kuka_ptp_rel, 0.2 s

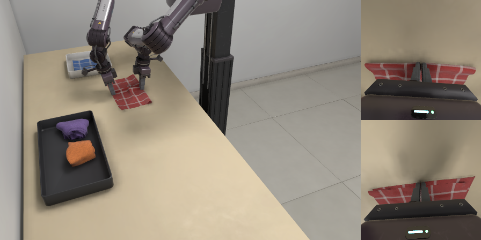R joints 76 -7 -127 53 -57 17 -23, 455 16 15, -18 0 -98, -1 -100 0, 2. L joints 54 18 -102 98 -68 -44 165, 309 17 14, 12 0 -99, 0 100 0, 5. Torso joints 847. Base. Camera 632 1336 803, -30 -75 -60, -93 37 0

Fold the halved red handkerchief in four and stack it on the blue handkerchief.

R: PTP_REL {A1 0.02, A2 0.07, A3 0.02, A4 0.09, A5 -0.01, A6 -0.06, A7 0.02}
R: GRIP(2.0)
L: PTP_REL {A1 -0.03, A2 -0.02, A3 0.00, A4 0.04, A5 -0.11, A6 -0.03, A7 0.10}
L: GRIP(1.1)
